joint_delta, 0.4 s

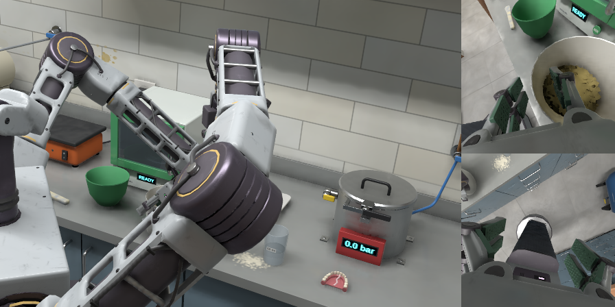R joints 139 13 -99 85 -43 97 -109, 426 64 401, 0 0 -100, 0 -100 0, 112. L joints -33 131 13 116 97 -93 -20, 409 488 81, -33 58 -74, 87 50 0, 53. Torso joints 328. Camera 20 -925 929, 35 84 -42, 93 -35 8

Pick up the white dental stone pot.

L499500500498500500498460
